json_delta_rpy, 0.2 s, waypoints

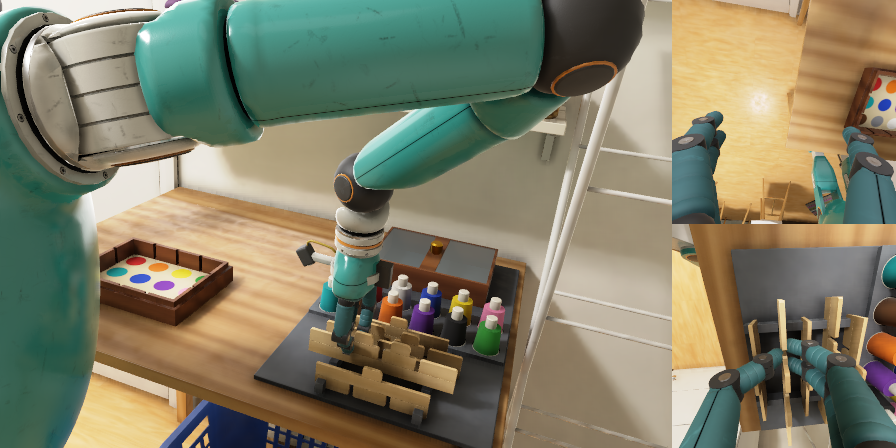R 304 -372 68, 7 0 -100, 99 -8 7, 0, tips 0 -8 144, 12 8 146, -12 8 146. L 442 327 209, 0 0 -100, 0 -100 0, 126, tips 0 75 145, 12 -74 147, -12 -74 147. Base. Camera -318 -494 498, 90 22 -38, 27 -96 8

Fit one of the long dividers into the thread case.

{"right": {"position": {"x": 5.3, "y": 13.8, "z": 34.0}, "rotation": {"roll": 0.0, "pitch": 0.1, "yaw": 0.0}, "thumb": {"thumb_x": 0.0, "thumb_y": 22.2, "thumb_z": -13.6}, "index": {"index_x": 0.0, "index_y": -18.2, "index_z": -9.3}, "middle": {"middle_x": 0.0, "middle_y": -18.4, "middle_z": -9.3}}, "left": {"position": {"x": -0.1, "y": 0.1, "z": 0.1}}}
